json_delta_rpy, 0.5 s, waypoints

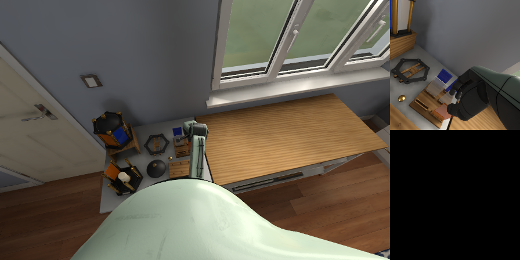R 625 -69 957, -1 1 -100, 100 10 0, 22, tips 19 36 149, 31 77 150, 8 77 150, -13 48 79. Base. Camera 101 -13 1787, 56 -10 -82, -18 -98 0

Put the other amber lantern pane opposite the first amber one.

{"arm": {"position": {"x": 4.5, "y": -24.3, "z": -26.7}, "rotation": {"roll": -0.5, "pitch": 0.1, "yaw": -3.0}, "thumb": {"thumb_x": 0.2, "thumb_y": -0.1, "thumb_z": 0.0}, "ring": {"ring_x": 0.0, "ring_y": 0.0, "ring_z": 0.1}}}
